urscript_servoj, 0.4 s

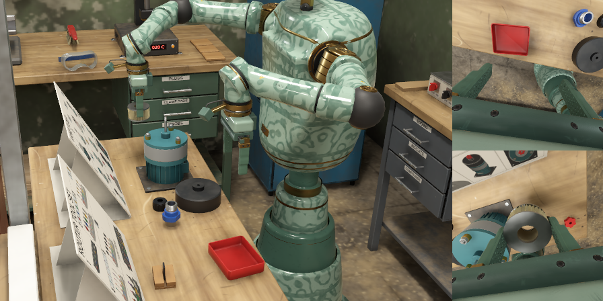R joints 99 30 -102 86 125 -97 88, 516 -156 185, -1 0 -100, -6 -100 0, 67. L joints 111 79 -99 119 136 -118 79, 372 382 263, 0 0 -100, 0 -100 0, 110. Torso joints 400. Base. Camera 822 1706 979, -27 -85 -45, -96 29 4
servoj([1.7224, 0.5269, -1.7719, 1.5029, 2.1730, -1.6984, 1.5349]) # right
rq_move(100) # right
servoj([1.9397, 1.3762, -1.7235, 2.0685, 2.3741, -2.0508, 1.3819]) # left
rq_move(0) # left
set_torso([0.400])
set_base([0.000, 0.000, 0.0000])

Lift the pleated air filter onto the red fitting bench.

servoj([1.5027, 0.5385, -1.7275, 1.3922, 1.9582, -1.5734, 1.1332]) # right
rq_move(123) # right
set_base([0.000, 0.000, -0.0002])
